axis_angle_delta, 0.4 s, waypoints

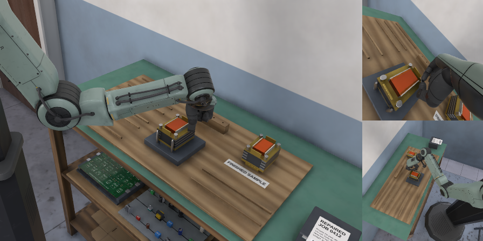R 204 -556 87, 0 0 -100, 90 -44 0, 0, tips 22 43 127, 25 68 130, 8 53 87, -13 48 77. Base. Camera -632 -324 744, 79 -18 -59, -16 -98 9

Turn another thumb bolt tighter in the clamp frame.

position: 0.0 0.1 0.1; rotation: 0.00 0.00 -1.00 8.2; gripper: 0.0; thumb: 0.2 1.5 -0.7; index: 0.2 -1.4 -0.8; middle: 0.0 0.0 -0.6; ring: 0.0 0.0 -0.4
base: 0.0 0.0 0.0
